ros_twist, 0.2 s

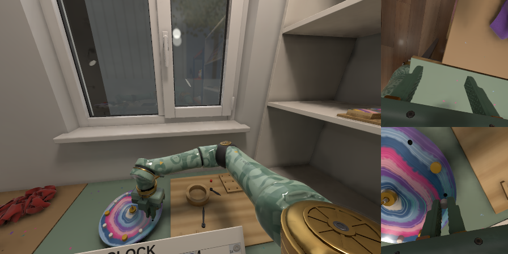R 510 -230 78, 0 1 -100, -86 -51 0, 12. L 585 306 182, 0 0 -100, 78 -63 -1, 70. Base. Camera 161 -70 576, 62 -70 -35, -75 -66 0

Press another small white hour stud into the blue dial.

right_twist: {linear: {x: -0.005, y: -0.010, z: -0.035}, angular: {x: 0.00, y: 0.00, z: 0.00}}
right_gripper: {position: 0.007}
left_twist: {linear: {x: 0.000, y: 0.000, z: 0.000}, angular: {x: 0.00, y: 0.00, z: 0.00}}
left_gripper: {position: 0.070}
cmd_vel: {linear: {x: 0.000, y: 0.000}, angular: {z: 0.00}}
